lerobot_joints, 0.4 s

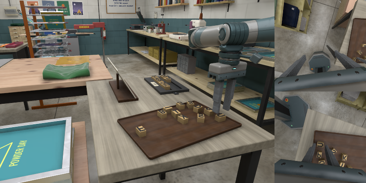R joints 52 75 -51 135 -95 98 160, 404 -388 53, 0 0 -100, 97 -24 0, 41. L joints 101 3 -82 85 -80 99 -96, 565 -98 219, 0 0 -100, 0 -100 0, 128. Torso joints 682. Base. Camera 1047 -86 361, -59 -72 -35, -77 64 -1
{"right_j1.pos": 51.6, "right_j2.pos": 75.1, "right_j3.pos": -50.6, "right_j4.pos": 135.4, "right_j5.pos": -95.4, "right_j6.pos": 97.7, "right_j7.pos": 160.5, "right_grip.pos": 32, "left_j1.pos": 100.6, "left_j2.pos": 3.0, "left_j3.pos": -82.2, "left_j4.pos": 85.0, "left_j5.pos": -80.1, "left_j6.pos": 99.1, "left_j7.pos": -96.5, "left_grip.pos": 100, "t1.pos": 682.5, "forward.pos": 0.0, "left.pos": 0.0, "turn_left.pos": 0.0}

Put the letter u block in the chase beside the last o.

{"right_j1.pos": 49.2, "right_j2.pos": 75.1, "right_j3.pos": -51.8, "right_j4.pos": 135.0, "right_j5.pos": -98.3, "right_j6.pos": 95.5, "right_j7.pos": 159.9, "right_grip.pos": 32, "left_j1.pos": 100.6, "left_j2.pos": 3.0, "left_j3.pos": -82.2, "left_j4.pos": 85.0, "left_j5.pos": -80.1, "left_j6.pos": 99.1, "left_j7.pos": -96.5, "left_grip.pos": 100, "t1.pos": 682.5, "forward.pos": 0.1, "left.pos": 0.0, "turn_left.pos": 0.0}
